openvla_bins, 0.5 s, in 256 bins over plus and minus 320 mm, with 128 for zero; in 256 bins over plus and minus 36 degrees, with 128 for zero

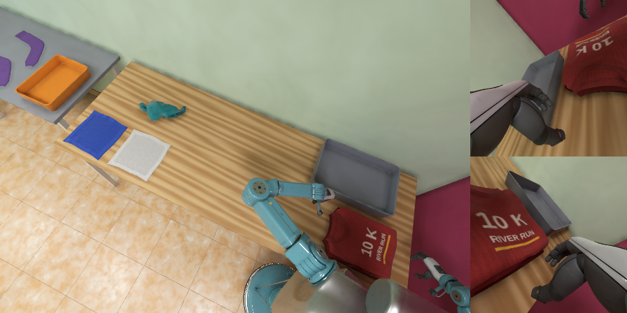R 861 525 1120, -8 44 90, 11 -89 44, 57, tips 15 11 125, 21 83 126, 4 83 125. L 433 222 1196, -8 44 90, -94 26 -21, 52, tips 15 -13 124, 21 -80 125, 4 -80 126. Base. Camera 1296, 8 -44 -90

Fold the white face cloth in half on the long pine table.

128 128 128 128 128 128 151 128 128 128 128 128 128 128 128 128 128 128 128 128 128 128 139 128 128 128 128 128 128 128 128 128 124 136 130
